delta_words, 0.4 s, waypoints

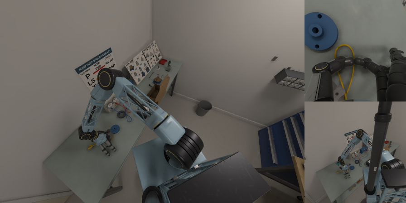R -395 980 276, 31 95 5, 42 -9 -90, 0, tips 0 -14 157, 30 105 172, 0 5 161, -30 113 165. Base. Camera 986, 0 80 60, 100 0 0

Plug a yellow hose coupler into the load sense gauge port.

R right 2 up 12 near 1 tipaway 0t500512494i500492504m500481487r500488507 B500500500
